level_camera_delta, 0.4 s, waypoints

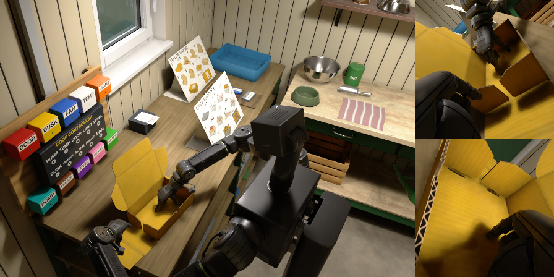R -108 1199 959, -1 100 0, -88 -1 -48, 60, tips 12 -11 103, 13 87 104, 5 37 62, -8 33 56, -18 32 50. L -244 1118 746, 7 98 20, -30 21 -93, 61, tips 13 11 103, 13 -88 104, 5 -36 62, -8 -34 55, -18 -33 50. Base. Camera 1210, 4 64 77, 100 -6 0

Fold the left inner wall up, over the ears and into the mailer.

R502510501500500499486t501510503i501489502m500500500r500500500l500500501 L490530480500500500477t500482489i500514493m500500501r500500501l500500501 B500500500
